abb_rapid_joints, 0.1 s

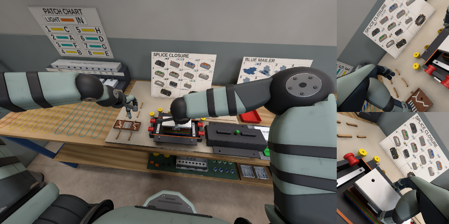R joints 126 3 63 109 65 9 14, 482 0 106, 0 -1 -100, 100 -1 0, 53, tips 12 6 104, 21 72 105, 5 72 105, -8 36 47. L joints 150 43 40 125 53 4 -17, 483 223 171, 1 0 -100, -100 0 -1, 69, tips 13 1 104, 20 -80 105, 6 -80 105, -9 -34 55. Torso joints 673. Base. Head 6 49. Camera 132 9 583, 65 7 -75, 10 -99 0
T_ROB_R: MoveAbsJ [126.1,3.4,62.7,109.2,64.7,9.4,13.9], vmax, fine, tool0;
T_ROB_R: g_MoveTo 53.1;
T_ROB_R: Set_thumb [12.4,6.1,104.4];
T_ROB_R: Set_index [20.8,71.7,105.5];
T_ROB_R: Set_middle [5.0,72.0,105.1];
T_ROB_R: Set_ring [-8.2,35.8,46.8];
T_ROB_L: MoveAbsJ [150.2,42.6,40.1,124.7,52.7,4.2,-17.0], vmax, fine, tool0;
T_ROB_L: g_MoveTo 68.8;
T_ROB_L: Set_thumb [12.7,1.4,104.3];
T_ROB_L: Set_index [19.9,-79.9,105.3];
T_ROB_L: Set_middle [5.6,-80.2,105.3];
T_ROB_L: Set_ring [-8.8,-34.0,55.4];
Set_torso [672.8];
Set_base [0.0,0.0,0.0];
Set_head [5.9,48.8];

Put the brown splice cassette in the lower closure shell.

T_ROB_R: MoveAbsJ [126.1,3.5,62.7,109.7,64.8,9.5,14.3], vmax, fine, tool0;
T_ROB_R: g_MoveTo 38.3;
T_ROB_R: Set_thumb [14.4,22.1,103.4];
T_ROB_R: Set_index [18.8,63.7,104.5];
T_ROB_R: Set_middle [4.5,64.9,104.1];
T_ROB_R: Set_ring [-8.2,35.9,46.8];
T_ROB_L: g_MoveTo 69.6;
T_ROB_L: Set_thumb [12.3,1.8,104.3];
T_ROB_L: Set_index [19.7,-79.6,105.2];
T_ROB_L: Set_middle [5.6,-80.4,105.3];
T_ROB_L: Set_ring [-8.8,-34.0,55.5];
Set_base [-0.1,-0.2,0.0];
